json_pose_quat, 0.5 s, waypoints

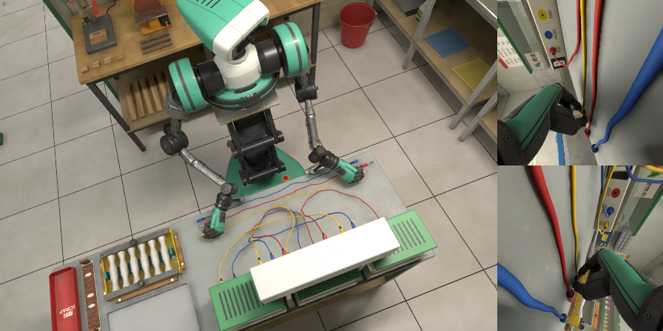R 444 -353 11, -2 -85 -53, 100 -3 1, 0, tips 15 37 124, 16 59 126, 7 44 68, -10 40 60, -21 40 54. L 437 354 11, -2 85 -53, -100 -4 -3, 0, tips 15 -37 124, 16 -58 127, 6 -44 67, -9 -40 59, -21 -40 53. Base. Camera 927 -149 1370, -46 4 -88, 33 94 -12
{"right": {"position": [0.444, -0.353, 0.011], "rotation": [0.341, 0.629, 0.608, -0.345], "gripper": 0.000, "thumb": [0.015, 0.037, 0.124], "index": [0.016, 0.059, 0.126], "middle": [0.007, 0.044, 0.068], "ring": [-0.010, 0.040, 0.060], "little": [-0.021, 0.040, 0.054]}, "left": {"position": [0.437, 0.354, 0.011], "rotation": [0.345, -0.634, 0.602, 0.340], "gripper": 0.000, "thumb": [0.015, -0.037, 0.124], "index": [0.016, -0.058, 0.127], "middle": [0.006, -0.044, 0.067], "ring": [-0.009, -0.040, 0.059], "little": [-0.021, -0.040, 0.053]}, "base": [0.000, 0.000, 0.000]}

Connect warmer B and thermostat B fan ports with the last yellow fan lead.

{"right": {"position": [0.451, -0.344, 0.041], "rotation": [0.347, 0.611, 0.628, -0.334], "thumb": [0.016, 0.047, 0.121], "index": [0.018, 0.045, 0.121], "middle": [0.007, 0.044, 0.064], "ring": [-0.010, 0.041, 0.057], "little": [-0.021, 0.041, 0.052]}, "left": {"position": [0.442, 0.351, 0.033], "rotation": [0.352, -0.617, 0.621, 0.331], "thumb": [0.018, -0.053, 0.119], "index": [0.019, -0.038, 0.119], "middle": [0.006, -0.045, 0.063], "ring": [-0.010, -0.042, 0.056], "little": [-0.021, -0.041, 0.052]}}
